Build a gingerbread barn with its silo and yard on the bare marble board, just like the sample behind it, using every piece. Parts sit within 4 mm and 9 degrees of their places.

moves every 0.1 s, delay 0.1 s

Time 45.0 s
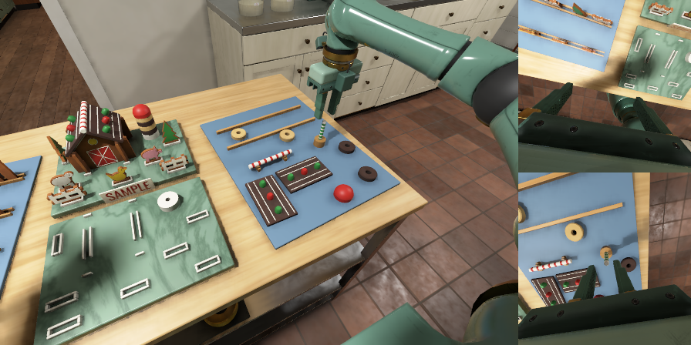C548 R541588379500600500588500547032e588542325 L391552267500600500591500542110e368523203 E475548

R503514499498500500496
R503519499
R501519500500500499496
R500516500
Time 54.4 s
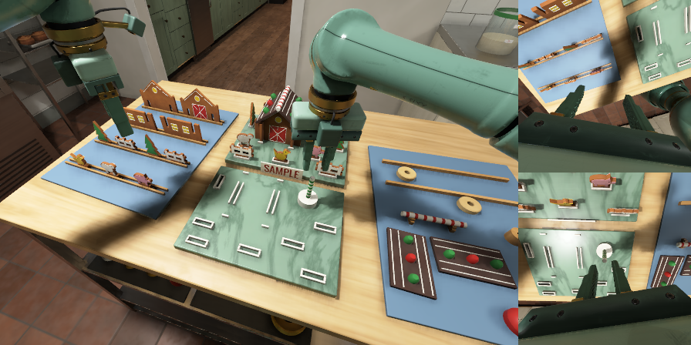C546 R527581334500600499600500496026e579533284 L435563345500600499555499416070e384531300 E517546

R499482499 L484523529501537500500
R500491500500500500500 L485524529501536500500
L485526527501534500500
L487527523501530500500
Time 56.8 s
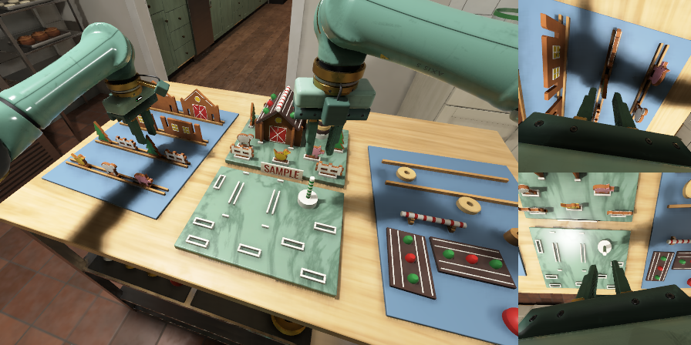C546 R527573334500600500600500496026e578527284 L426596376501600500465500406030e398555310 E517546

L500510499
hold
hold
L500499500500500500477
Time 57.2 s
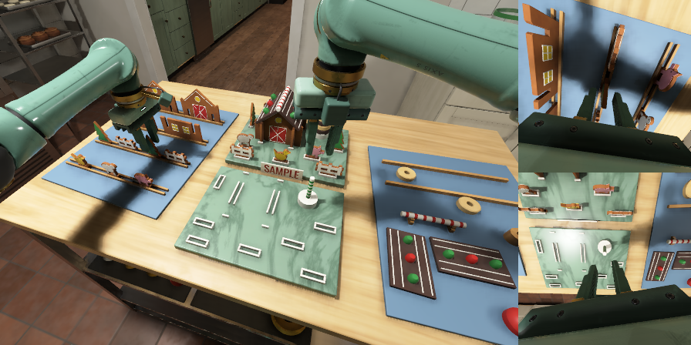C546 R527573334500600500600500496026e578527284 L426601376501600501465501406030e398557310 E517546

hold
hold
L500499499500500500497
hold
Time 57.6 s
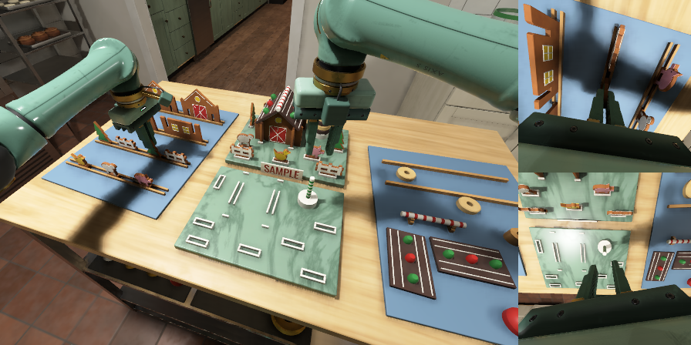C546 R527573334500600500600500496026e578527284 L426601376501600500465501406006e399557310 E517546

hold
L500499499500500500506
hold
hold
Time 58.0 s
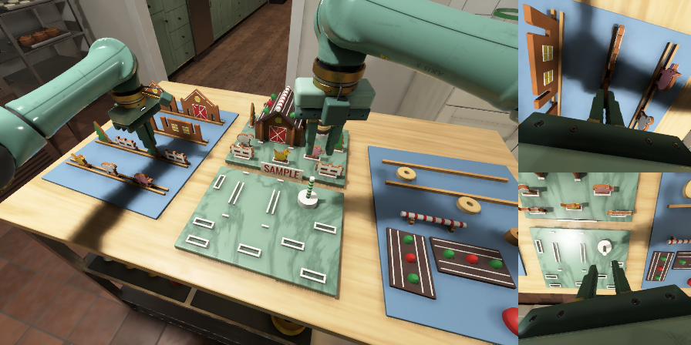C546 R527573334500600500600500496026e578527284 L426601376501600500465501406006e398557310 E517546

hold
L500500500
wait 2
E498500
E481500
E452500
E421500
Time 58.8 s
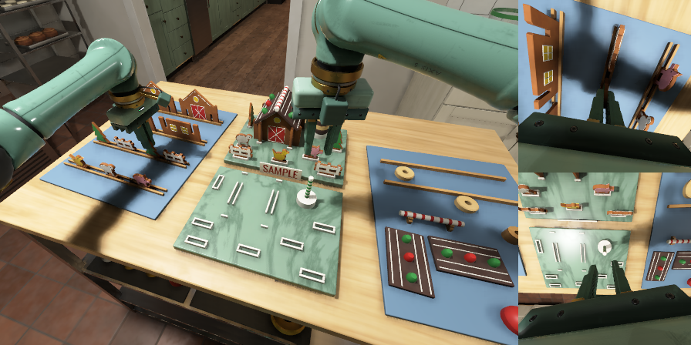C546 R525573335500600500600500498026e577527286 L424601375501600500467501406006e397557308 E516546

E404500
E409500
E435500
hold
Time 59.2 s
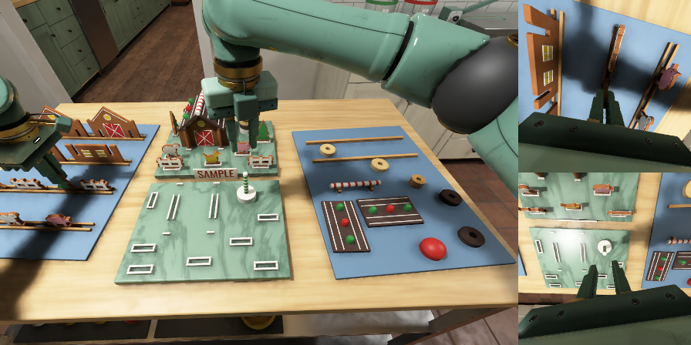C546 R487573337500600500594500533026e553527310 L378601339501600501502501400006e376557267 E496546

hold
hold
hold
hold
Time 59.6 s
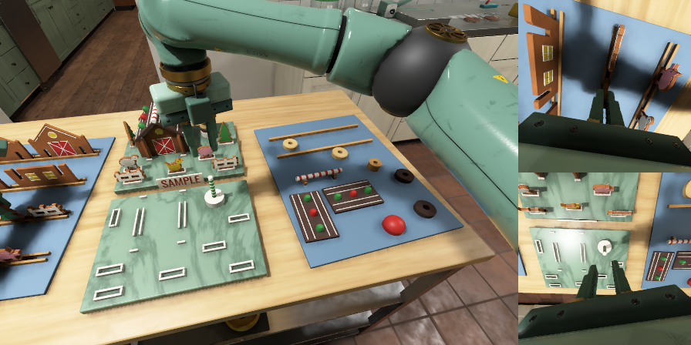C546 R474573335500600500590500545026e543527316 L365601323501600501514501401006e373557252 E489546

hold
R510499498 L501490499
R521499496 L502480500
R535499494 L509470500
R546500493e547503504 L519464499
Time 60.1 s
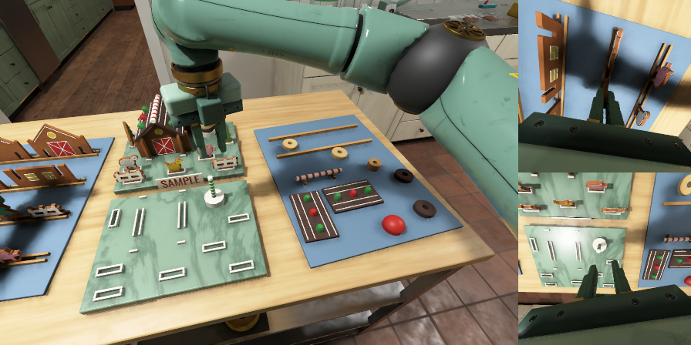C546 R480573334500600500589500545026e548527316 L366596323501600501514501401006e373555252 E489546

R555500492 L532463499
R560499492 L545467499
R562499491 L553474499500499500500
R562500490 L557480499
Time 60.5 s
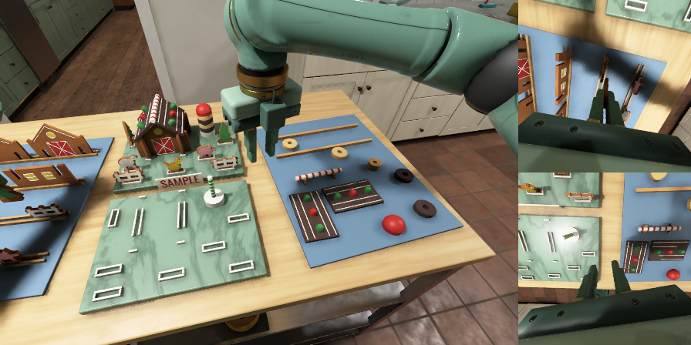C546 R504572331500600501590500545026e571527316 L381581323500600501515501401006e372548253 E489546

R563500491e557506481 L559486499499499499500
R562499492 L560489499
R561499491 L562492499
R560499491 L562495498500499499500
